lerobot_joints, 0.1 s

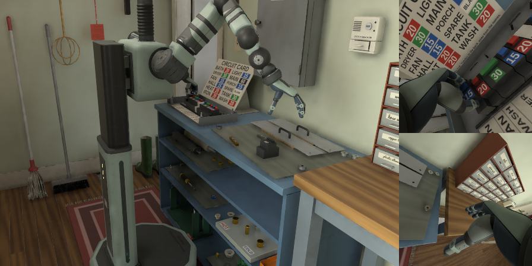R joints 141 5 -78 121 -49 3 -3, 343 -536 248, 0 0 -100, 77 -64 0, 81, tips 13 -10 103, 18 89 104, 3 90 105, -11 90 102. L joints 128 74 29 92 34 -1 -74, 487 467 75, -10 0 -100, -99 3 10, 24, tips 11 -14 104, 13 -63 105, 6 -37 52, -9 -36 47. Torso joints 754. Base. Camera -424 -1384 566, 44 83 -33, 89 -46 1
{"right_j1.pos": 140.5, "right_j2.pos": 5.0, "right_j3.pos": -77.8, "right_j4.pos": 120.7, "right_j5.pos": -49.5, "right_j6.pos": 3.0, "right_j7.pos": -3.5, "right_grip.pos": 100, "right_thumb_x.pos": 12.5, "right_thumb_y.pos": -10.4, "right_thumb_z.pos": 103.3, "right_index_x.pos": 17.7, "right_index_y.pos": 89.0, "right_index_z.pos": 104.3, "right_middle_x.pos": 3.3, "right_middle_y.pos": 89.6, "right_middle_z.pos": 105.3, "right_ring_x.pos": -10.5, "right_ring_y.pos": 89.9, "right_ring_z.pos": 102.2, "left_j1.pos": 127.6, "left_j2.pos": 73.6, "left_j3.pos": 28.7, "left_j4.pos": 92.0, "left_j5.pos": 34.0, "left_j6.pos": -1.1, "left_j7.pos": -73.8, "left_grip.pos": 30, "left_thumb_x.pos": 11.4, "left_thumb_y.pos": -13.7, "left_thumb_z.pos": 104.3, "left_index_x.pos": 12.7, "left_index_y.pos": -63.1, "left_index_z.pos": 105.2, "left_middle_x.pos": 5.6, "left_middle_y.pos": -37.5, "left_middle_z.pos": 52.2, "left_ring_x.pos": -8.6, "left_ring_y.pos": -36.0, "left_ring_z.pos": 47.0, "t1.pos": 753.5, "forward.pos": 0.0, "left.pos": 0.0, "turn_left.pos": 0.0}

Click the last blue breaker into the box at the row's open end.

{"right_j1.pos": 140.5, "right_j2.pos": 5.0, "right_j3.pos": -77.8, "right_j4.pos": 120.7, "right_j5.pos": -49.5, "right_j6.pos": 3.0, "right_j7.pos": -3.5, "right_grip.pos": 100, "right_thumb_x.pos": 12.5, "right_thumb_y.pos": -10.3, "right_thumb_z.pos": 103.3, "right_index_x.pos": 17.8, "right_index_y.pos": 89.0, "right_index_z.pos": 104.3, "right_middle_x.pos": 3.3, "right_middle_y.pos": 89.6, "right_middle_z.pos": 105.3, "right_ring_x.pos": -10.6, "right_ring_y.pos": 89.9, "right_ring_z.pos": 102.2, "left_j1.pos": 125.9, "left_j2.pos": 72.6, "left_j3.pos": 28.7, "left_j4.pos": 91.3, "left_j5.pos": 32.3, "left_j6.pos": -1.3, "left_j7.pos": -73.3, "left_grip.pos": 12, "left_thumb_x.pos": 15.7, "left_thumb_y.pos": -53.5, "left_thumb_z.pos": 88.4, "left_index_x.pos": 18.7, "left_index_y.pos": -22.5, "left_index_z.pos": 85.8, "left_middle_x.pos": 5.6, "left_middle_y.pos": -37.0, "left_middle_z.pos": 52.9, "left_ring_x.pos": -8.5, "left_ring_y.pos": -35.4, "left_ring_z.pos": 46.8, "t1.pos": 753.6, "forward.pos": 0.1, "left.pos": 0.0, "turn_left.pos": 0.0}
